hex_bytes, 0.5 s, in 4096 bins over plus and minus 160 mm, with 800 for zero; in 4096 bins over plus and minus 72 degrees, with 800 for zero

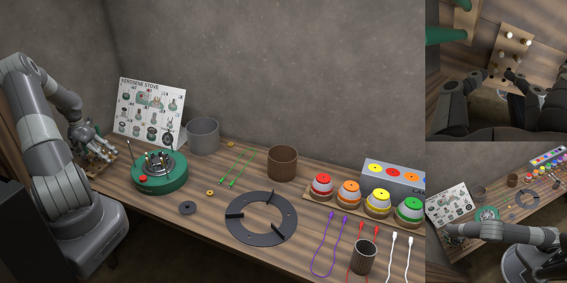R -634 886 1175, 0 100 0, 97 0 -23, 34, tips 0 -30 176, 30 125 157, 0 28 178, -30 122 159. Base. Camera 1764, -5 58 81, 100 8 0

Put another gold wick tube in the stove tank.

80A7FD8FE800800800E8D80084F7FF80080080080079E800800800800800800800
